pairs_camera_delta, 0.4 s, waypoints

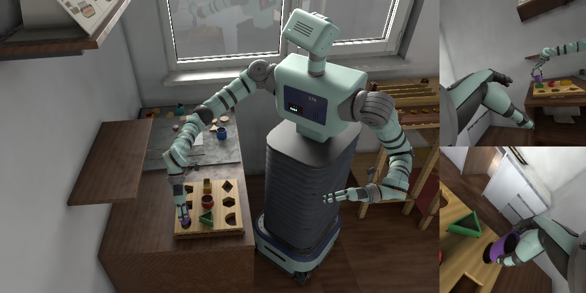R -133 239 1147, 7 77 64, 5 64 -77, 51, tips 13 8 105, 21 70 105, 5 73 105. L 391 179 1081, -69 32 65, 70 5 72, 81, tips 13 10 103, 18 -89 104, 3 -90 105. Base. Camera 1005, -6 -77 -63

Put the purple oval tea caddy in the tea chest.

R: position x=+2 y=+17 z=+15 rotation rx=+0.5 ry=+0.5 rz=-0.1 grip=-14 thumb thumb_x=+1 thumb_y=+23 thumb_z=-3 index index_x=-2 index_y=-12 index_z=-1 middle middle_x=+0 middle_y=-14 middle_z=-3 | L: position x=+0 y=+0 z=+0 rotation rx=-0.1 ry=+0.1 rz=+0.0 | base forward=+0 left=+0 turn_left=+0.0
